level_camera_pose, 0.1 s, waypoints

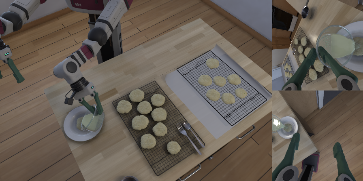R -504 663 482, 6 91 -42, -95 19 26, 100. L -158 765 384, 48 73 -50, -85 52 -6, 4. Camera 900, 0 84 54, 100 0 0
R374666371506591458405519526100 L461691346548573450415552494004

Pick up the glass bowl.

R374665371507591459405519526100 L460691347549571449416554494000
